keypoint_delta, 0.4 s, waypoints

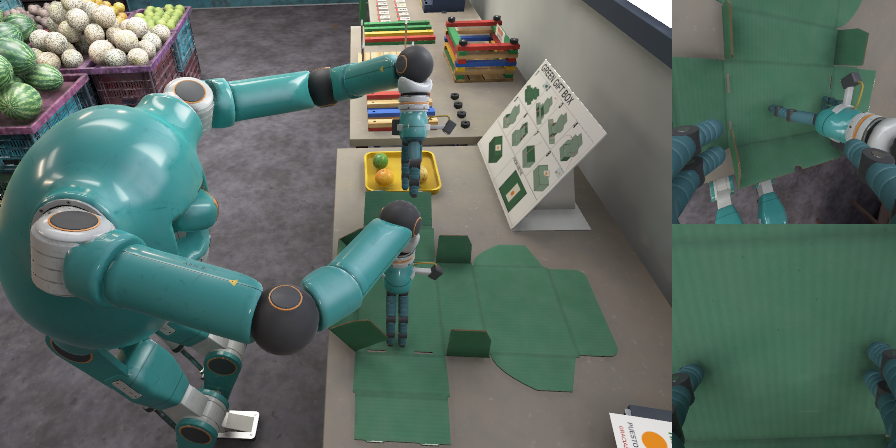R 91 773 669, 0 100 0, -7 0 -100, 126, tips 0 -72 146, 12 72 147, -12 71 147. L 132 573 826, -3 88 -47, -8 -47 -88, 93, tips 0 56 146, 12 -54 147, -12 -54 147. Base. Camera 790, -2 63 78, 100 4 0

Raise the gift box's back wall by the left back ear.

R500511498498500495498500504t500501501i500498500m500500501 L541510485519551568517489532t500490500i500520500m500519500 B500500500
